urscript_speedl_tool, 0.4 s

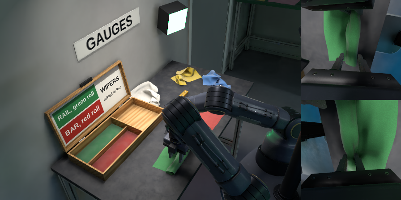R 115 1043 956, 29 94 -19, -78 34 53, 22. L 48 1005 848, -6 100 3, 83 6 -55, 41. Base. Camera 1068, -4 62 79, 100 7 0

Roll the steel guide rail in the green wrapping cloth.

speedl(in_tool([0.001, 0.017, -0.006, 0.66, 0.01, -0.02]), a=5) # right
rq_move(219) # right
speedl(in_tool([0.000, 0.016, 0.005, 0.66, -0.01, 0.00]), a=5) # left
rq_move(160) # left
set_base([0.000, 0.000, 0.000])
